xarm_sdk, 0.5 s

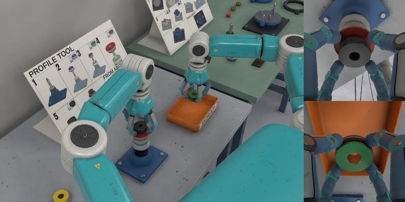R 495 -373 87, 0 0 -100, -85 53 0, 43, tips 0 -28 122, 27 0 122, 0 29 122, -29 0 122. L 459 -69 165, -1 0 -100, 21 -98 0, 49, tips 0 32 123, 31 0 123, 0 -31 123, -31 0 123. Base. Camera -130 463 950, 54 -53 -65, -70 -71 0
right.set_servo_cartesian([495.5, -373.4, 87.1, -179.8, 0.0, -121.9])
right.set_gripper_position(290)
right.move_thumb(0.0, -27.9, 121.9)
right.move_index(27.4, 0.0, 122.3)
right.move_middle(0.0, 28.5, 122.2)
right.move_ring(-29.0, 0.0, 122.4)
left.set_servo_cartesian([459.2, -69.0, 164.5, -179.9, 0.4, 12.3])
left.set_gripper_position(329)
left.move_thumb(0.0, 31.6, 123.4)
left.move_index(31.0, 0.0, 122.9)
left.move_middle(0.0, -30.7, 122.8)
left.move_ring(-31.1, 0.0, 123.1)
base.move(0.0, 0.0, 0.0)

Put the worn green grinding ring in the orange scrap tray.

right.set_servo_cartesian([495.4, -373.4, 88.1, -179.8, 0.0, -121.9])
right.set_gripper_position(188)
right.move_thumb(0.0, -15.7, 117.1)
right.move_index(11.5, -5.0, 116.3)
right.move_middle(0.0, 13.4, 117.1)
right.move_ring(-10.9, -5.0, 115.2)
left.set_servo_cartesian([458.7, -69.1, 164.7, -179.6, 0.2, 76.2])
left.move_index(30.5, 0.0, 122.7)
left.move_middle(0.0, -30.4, 122.7)
left.move_ring(-31.2, 0.0, 123.1)
